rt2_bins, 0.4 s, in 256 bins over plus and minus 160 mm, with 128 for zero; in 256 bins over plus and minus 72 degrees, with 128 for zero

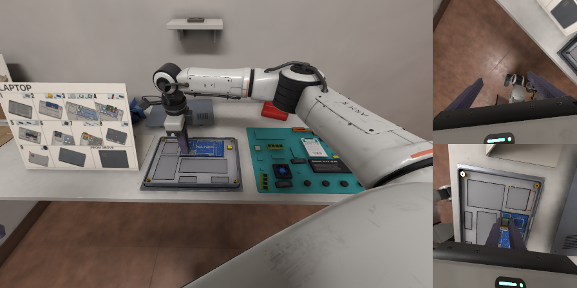R 534 -78 853, -1 -1 -100, 91 -42 -1, 21. L 320 340 997, 0 0 -100, 42 -91 0, 128. Base. Head -24 47. Camera 143 -32 1274, 62 -28 -73, -41 -91 0

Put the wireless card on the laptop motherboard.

0 129 130 121 128 128 128 217 128 128 128 128 128 128 0 128 128 128 128 128
